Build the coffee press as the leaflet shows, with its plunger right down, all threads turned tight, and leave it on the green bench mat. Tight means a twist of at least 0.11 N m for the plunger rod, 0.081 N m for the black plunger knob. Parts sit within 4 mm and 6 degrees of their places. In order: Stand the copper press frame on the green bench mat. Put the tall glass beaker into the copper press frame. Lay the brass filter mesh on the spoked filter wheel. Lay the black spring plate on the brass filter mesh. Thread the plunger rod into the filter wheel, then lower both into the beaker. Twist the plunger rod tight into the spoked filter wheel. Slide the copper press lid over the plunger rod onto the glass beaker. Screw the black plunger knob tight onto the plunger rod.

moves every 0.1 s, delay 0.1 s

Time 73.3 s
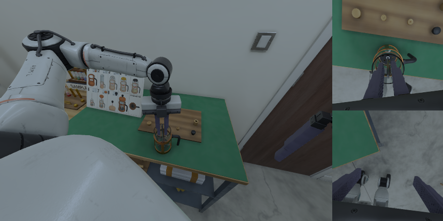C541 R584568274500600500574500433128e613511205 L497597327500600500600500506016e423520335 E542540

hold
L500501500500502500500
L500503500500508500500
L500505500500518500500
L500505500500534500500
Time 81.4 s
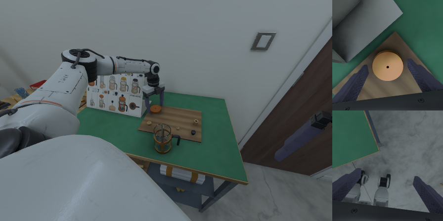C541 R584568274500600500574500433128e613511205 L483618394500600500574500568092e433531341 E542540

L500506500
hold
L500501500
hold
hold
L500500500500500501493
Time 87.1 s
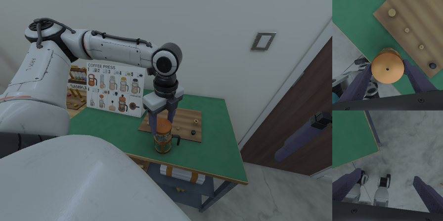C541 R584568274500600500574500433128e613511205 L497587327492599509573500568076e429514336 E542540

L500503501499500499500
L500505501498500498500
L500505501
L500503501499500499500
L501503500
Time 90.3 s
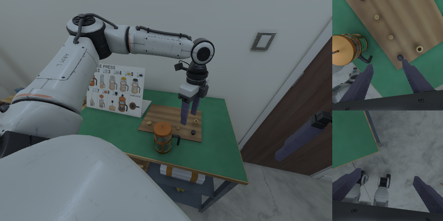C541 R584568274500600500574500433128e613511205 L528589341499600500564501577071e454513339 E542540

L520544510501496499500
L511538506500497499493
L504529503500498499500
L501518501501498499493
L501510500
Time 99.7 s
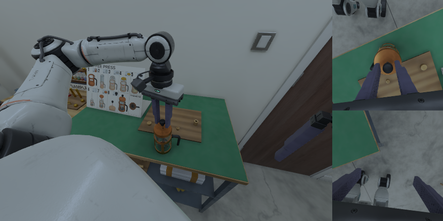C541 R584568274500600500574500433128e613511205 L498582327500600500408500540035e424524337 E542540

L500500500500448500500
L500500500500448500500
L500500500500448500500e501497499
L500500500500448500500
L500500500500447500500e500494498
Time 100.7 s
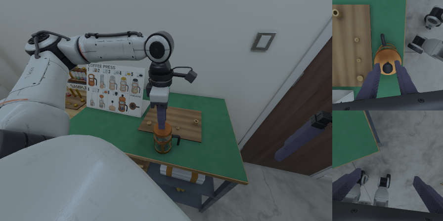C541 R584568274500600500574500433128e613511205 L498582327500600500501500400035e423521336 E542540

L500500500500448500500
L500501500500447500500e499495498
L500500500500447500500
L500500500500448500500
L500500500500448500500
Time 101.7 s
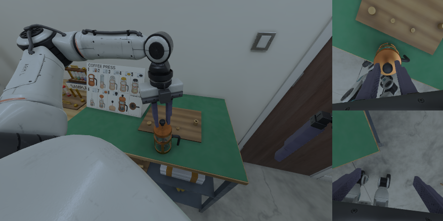C541 R584568274500600500574500433128e613511205 L498582327500600500591500542035e423517334 E542540

L500500500500470500500
L500500500500490500500
hold
L500500500500500500465
hold
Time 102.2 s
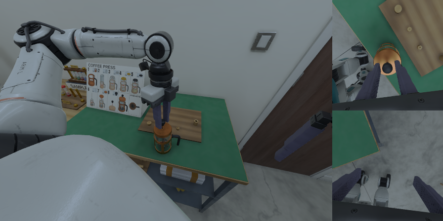C541 R584568274500600500574500433128e613511205 L498582327500600500562500579035e423516334 E542540

hold
hold
L500501500500502500500
L500503500500508500500
L500505500500518500500
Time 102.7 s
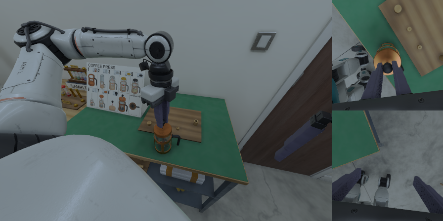C541 R584568274500600500574500433128e613511205 L498582327500600500563500578022e423516334 E542540

L500506500500534500500
L500506500500548500500e499504501
L500506500500554500500e500503501
L500506500500556500500e500504501
L500506500499556500500
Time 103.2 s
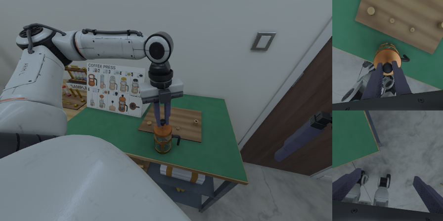C541 R584568274500600500574500433128e613511206 L498583327500600500598499521022e423517334 E542540

L500506500499555500500
L500506500500556500500
L500506500500556500500e501503501
L500506500500556501500e501503502
L500506500500556501500e501504502
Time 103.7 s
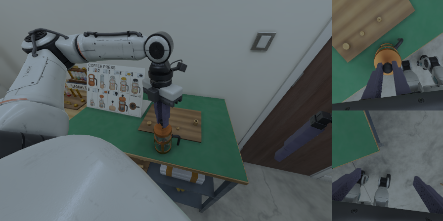C541 R584568274500600500574500433128e613511206 L498582327500600500567500426022e423519335 E542540

L500506500500555500500e500504501
L499506500500555500500e500504501
L499506500500556501500e501504502
L500506500500556501500e501504502
L500506500500556500500e501504501
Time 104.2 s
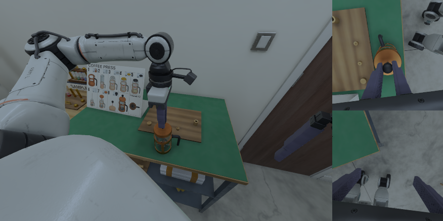C541 R584568274500600500574500433128e613511206 L498583327500600500471500404022e423521336 E542540

L500506500500556500500
L500506500500556500500
L500506500500556500500
L500506500500556500500e499505501
L500506500500555500500e499502500
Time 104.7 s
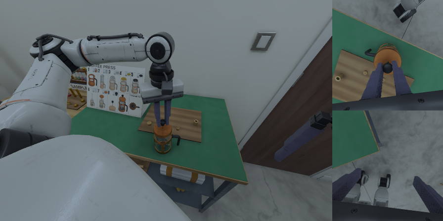C541 R584568274500600500574500433128e613511206 L498583327499600500403500478022e424523337 E542540

L500506500500555500500e499503500
L500506499500556500500e499503500
L500506500499556500500
L500506500499556500500
L499506500500556500500
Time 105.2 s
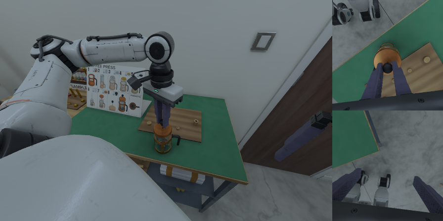C541 R584568274500600500574500433128e613511206 L498582327500600501431499573022e424524337 E542540

L499506500500552500500
L500506500499533501500e500502501
Le500497500
hold
hold
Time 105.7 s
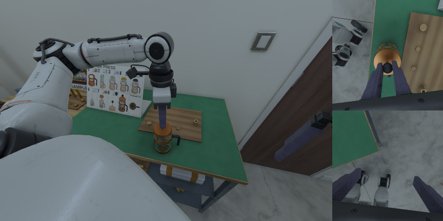C541 R584568274500600500574500433128e613511206 L498583327500600500495500600022e424525337 E542540

L499503500500500500513
L499501500500497500500
L500500500500478500500
L500500499500458500500
L500500499500450500500
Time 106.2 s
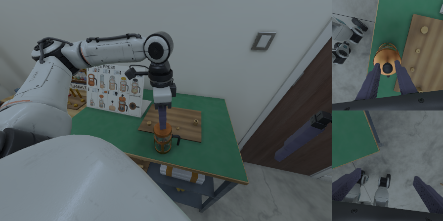C541 R584568274500600500574500433128e613511205 L498582327500600501481500598035e423525336 E542540

L500500500500448500500
L500500501500448500500e500495499
L500500500500448500500
L500500500500447500500
L500500500500447500500e500496499
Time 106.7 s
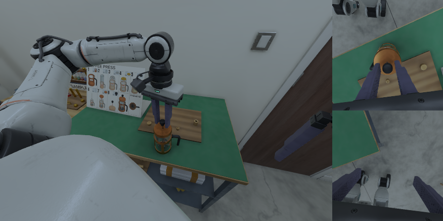C541 R584568274500600500574500433128e613511205 L498583327500600501408500540035e424524336 E542540

L500500500500448500500
L500500500500448500500
L500500500500448500500
L500500500500448500500e499496499
L500500500500447500500
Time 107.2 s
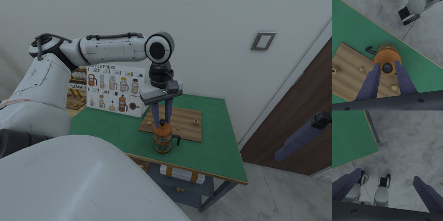C541 R584568274500600500574500433128e613511205 L498583327499600500417500444035e424522336 E542540

L500500500500447500500
L500500500500448500500e498495498
L500500500500448500500
L500500499500448500500
L500501500500448500500
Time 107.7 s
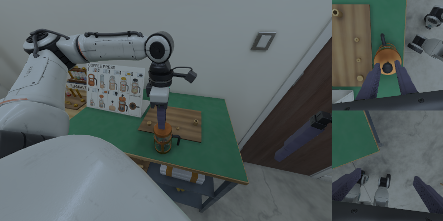C541 R584568274500600500574500433128e613511205 L498582327500600500501500400035e423520335 E542540

L500501500500447500500e499497499
L500500500500447500500
L500500500500448500500
L500500500500448500500e499495498
L501500500500448500500
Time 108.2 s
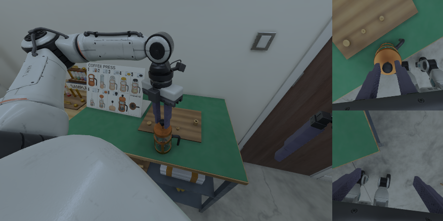C541 R584568274500600500574500433128e613511205 L497583327500600500585500447035e423519335 E542540

L501500500500448500500
L500500500500447500500e498495498
L499500500500447499500
L500500500500448499500
L500500500500452500500
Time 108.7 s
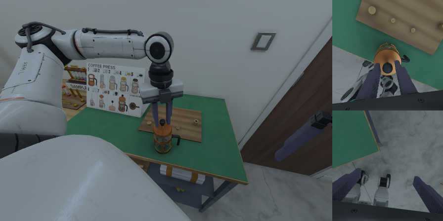C541 R584568274500600500574500433128e613511205 L498583327500600500591500542035e422516334 E542540

L500500500500470500500
L500500500500489500500
hold
L500500500500500500465
hold
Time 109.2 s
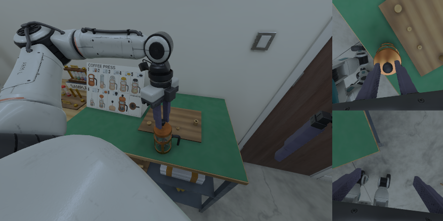C541 R584568274500600500574500433128e613511205 L498582327501600500562500579035e422516334 E542540

hold
hold
hold
hold
L500501500500502500500
L500503500500508500500e500498499
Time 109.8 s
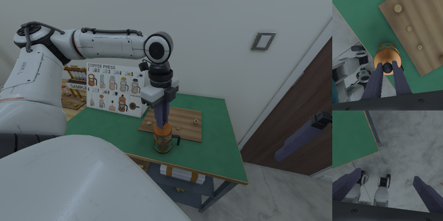C541 R584568274500600500574500433128e613511205 L498582327501600500562500579022e422516334 E542540

L500505500500518500500
L500506500500534500500
L499506500500548500500
L499506500500554500500e500504501
L500506500500556500500
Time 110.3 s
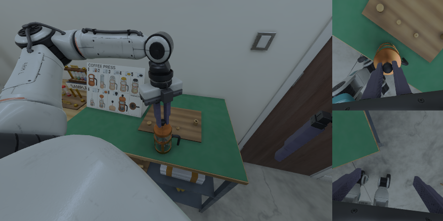C541 R584568274500600500574500433128e613511206 L498582327501600500591499541022e423517334 E542540

L500506500500556500500
L500506500500555500500
L500506500500556500500e501504501
L500506500500556500500e501503501
L500506500500556501500e501504502
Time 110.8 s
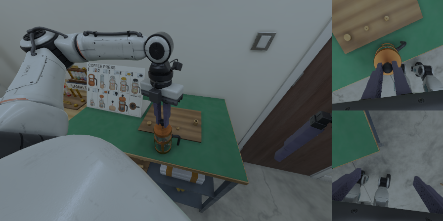C541 R584568274500600500574500433128e613511206 L498582327500600500581500442022e423519335 E542540

L500506500500556501500e501504502
L500506500500555500500e501504501
L500506500500555500500e500503501
L500506500500556500500
L500506500500556500500
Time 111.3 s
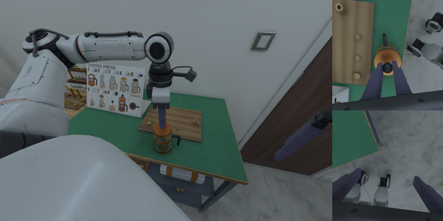C541 R584568274500600500574500433128e613511206 L498583327500600500491500400022e423520335 E542540

L500506500500556500500
L500506500500556500500
L500506500500556500500e500501500
L500506500500556500500
L500506500500556500500
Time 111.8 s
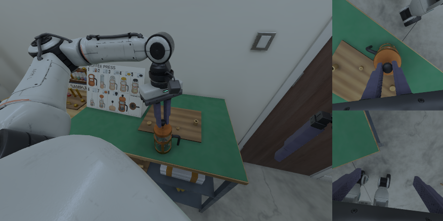C541 R584568274500600500574500433128e613511206 L498583327500600500409500458022e424522336 E542540

L500506500500556500500
L499506500500555500500
L499506499500555500500e499503500
L500506499500556500500e499502500
L500506500500556500500e500502500
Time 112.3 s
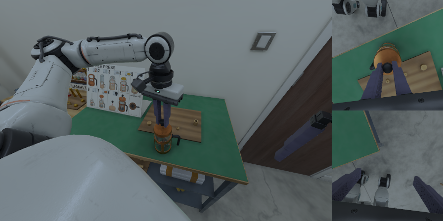C541 R584568274500600500574500433128e613511206 L498583327500600501418500557022e424524337 E542540

L499506500499556501500
L499506500499552501500
L499506500500533500500
L499506500500512500500
hold
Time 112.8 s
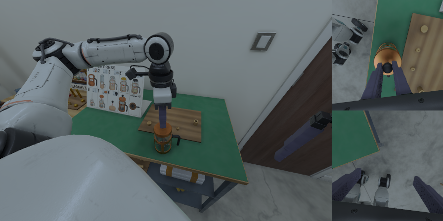C541 R584568274500600500574500433128e613511206 L498583327501600501493500600022e423525337 E542540

hold
L499503500500500501513
L499501500500497501500
L499500500500478500500
L500500500500458500500e500496499
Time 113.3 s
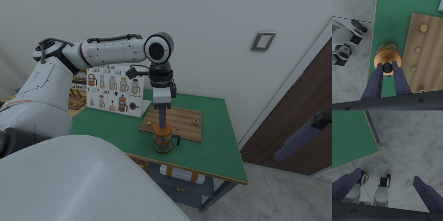C541 R584568274500600500574500433128e613511205 L498583327500600500489500599022e424525337 E542540

L500500500500450500500
L500500500500448500500
L500500500500447500500e500496499
L500500500500447500500
L500500500500448500500
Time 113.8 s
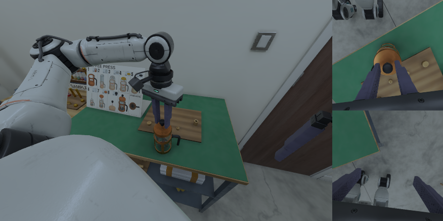C541 R584568274500600500574500433128e613511205 L498583327500600500412500548035e423523336 E542540

L500500500500448500500
L500500500500448500500e500495499
L500501500500448500500
L500501500500447500500
L500501500500447500500e501497499
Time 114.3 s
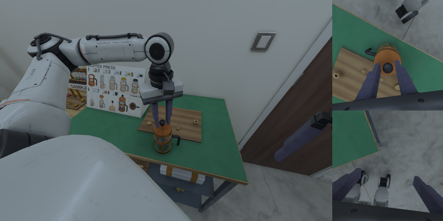C541 R584568274500600500574500433128e613511205 L498583327500600500412500453035e423522336 E542540

L500500500500448500500
L500499499500448500500
L500500500500448500500e501496499
L500500500500448500500
L500500500500447500500
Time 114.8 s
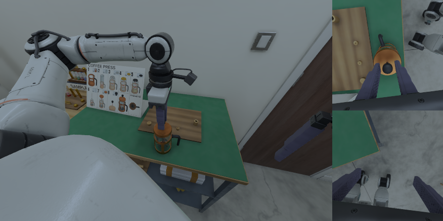C541 R584568274500600500574500433128e613511205 L498583327500600500491500400035e423521335 E542540

L500500500499447500500e499495498
L500500500500448500500
L500500500500448500500
L500500500500448500500
L500500500500448500500e499495498
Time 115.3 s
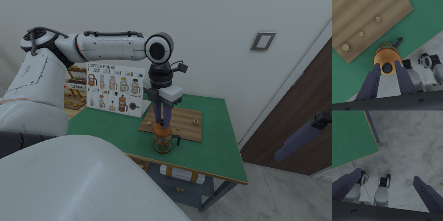C541 R584568274500600500574500433128e613511205 L498583327500600500579500439035e423519335 E542540

L500500500500448500500
L500500500500447500500
L500500500500447500500e499495498
L500500500500448500500
L501500500500448500500
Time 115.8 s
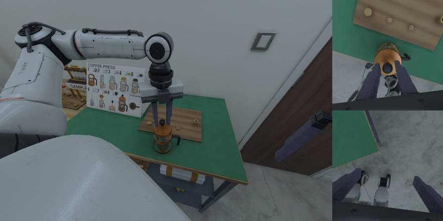C541 R584568274500600500574500433128e613511205 L498583327500600500594500533035e423516334 E542540

L500500500500451500500
L500500500500470499500
L500500500500490499500
hold
L500500500500500500465
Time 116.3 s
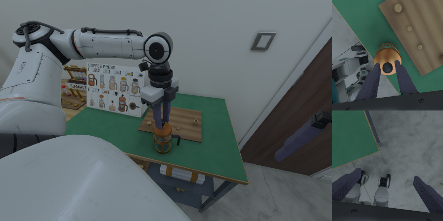C541 R584568274500600500574500433128e613511205 L498583327501600500562500579035e422516334 E542540

hold
hold
hold
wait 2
L500501500500501500500
L500503500500508500500e500497499
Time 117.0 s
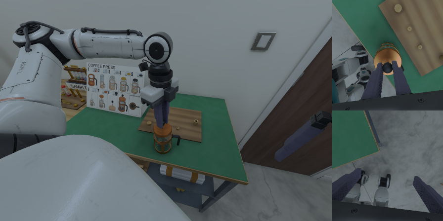C541 R584568274500600500574500433128e613511205 L498583327501600500562500578022e422516334 E542540

L500505500500518500500
L500506500500534500500
L500506500500548500500
L500506500500554500500
L500506500500555500500e500504501
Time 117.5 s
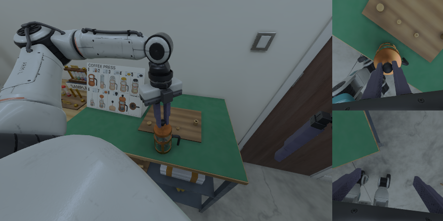C541 R584568274500600500574500433128e613511206 L498583327501600500591500541022e423517334 E542540

L500506500500556500500e500503501
L500506500500556500500e501505502
L500506500500556500500e501505502
L500506500500556500500e501506502
L500506500500556500500e501504501
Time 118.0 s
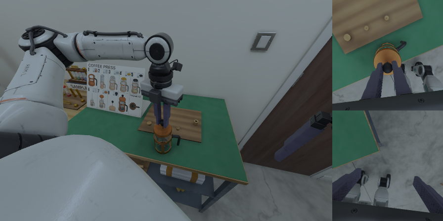C541 R584568274500600500574500433128e613511206 L498583327500600500581500442022e423518335 E542540

L500506500500555500500
L500506500500555501500
L500506500500556501500
L500506500500556501500e501504502
L499506500500556500500e500502500
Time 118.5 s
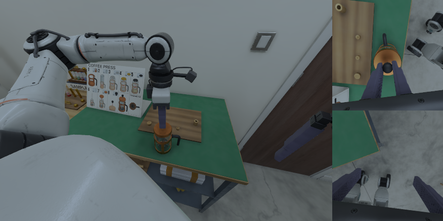C541 R584568274500600500574500433128e613511206 L498583327500600500491500400022e423521336 E542540

L499506500500556500500
L500506500500556500500
L500506500500555501500
L500506500500555500500e500504501
L500506500500556500500e499502500
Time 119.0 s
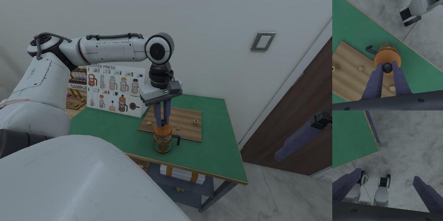C541 R584568274500600500574500433128e613511206 L498583327500600500409500458022e424522336 E542540

L500506500500556500500e499502500
L500506499500556500500
L499506499499556500500
L499506500499556500500
L499506500499555500500
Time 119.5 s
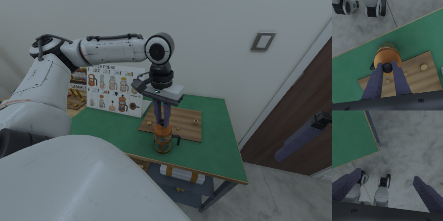C541 R584568274500600500574500433128e613511206 L498583327500600501418500557022e424523336 E542540

L499506499500555501500e500503501
L499506499500552501500e499500500
L499506500500533501500
L499506500500512500500
hold
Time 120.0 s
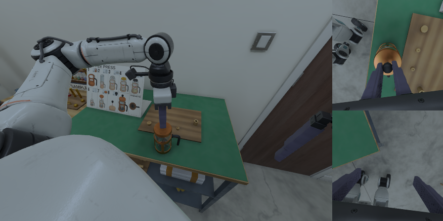C541 R584568274500600500574500433128e613511206 L498583327501600501493499600022e423524337 E542540

hold
L499503500500500501513
L499501500500497501500
L499500500500478500500
L500500500500458500500
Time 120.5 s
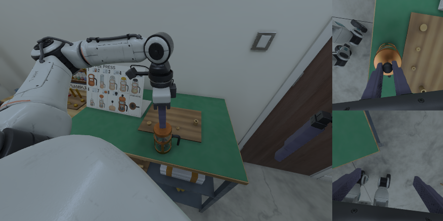C541 R584568274500600500574500433128e613511205 L498583327500600500493500600022e423524336 E542540

L500500500500450500500
L500500500500448500500e501495499
L500500500500447500500
L500500500500448500500
L500501500500448500500e500496499
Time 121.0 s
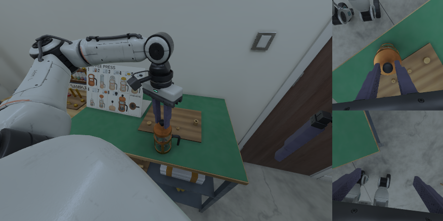C541 R584568274500600500574500433128e613511205 L498583327500600501417500556035e423523336 E542540

L500500500500448500500
L500500500500448500500
L500500500500447500500
L500501500500447500500e500496499
L500500500500448500500
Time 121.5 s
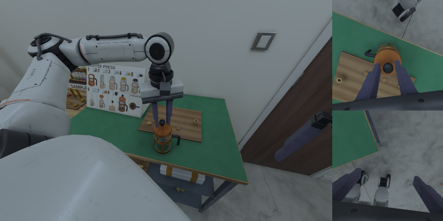C541 R584568274500600500574500433128e613511205 L498583327500600500408500462035e423522336 E542540

L500500499500448500500
L500500499499448500500e499495498
L500500500500448500500
L500500501500447500500
L500501500500447500500
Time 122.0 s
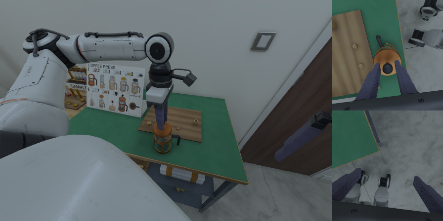C541 R584568274500600500574500433128e613511205 L498583327500600500481500402035e423520335 E542540

L500500500500448500500e499497499
L500500500500448500500
L500500500500448500500e499495498
L500500500500448500500
L500499500500447500500
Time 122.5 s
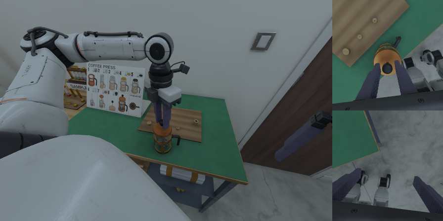C541 R584568274500600500574500433128e613511205 L498583327500600500572500431035e423518335 E542540

L500500500500447500500e499497499
L500500500500448500500
L500500499500448500500e499495498
L500501500500448499500
L501500500500448499500
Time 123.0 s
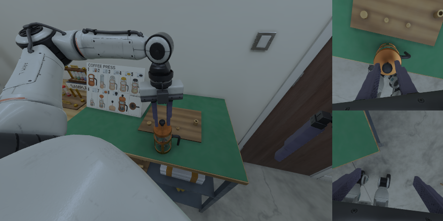C541 R584568274500600500574500433128e613511205 L498583327500600500597500523035e423516334 E542540

L500500500500451500500e500494498
L500500500500469500500
hold
hold
L500500500500500500465
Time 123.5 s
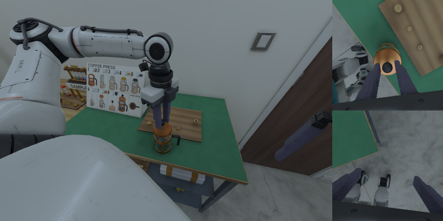C541 R584568274500600500574500433128e613511205 L498583327500600500562499579035e422514333 E542540

L500500500
hold
hold
hold
hold
L500500500500502500500
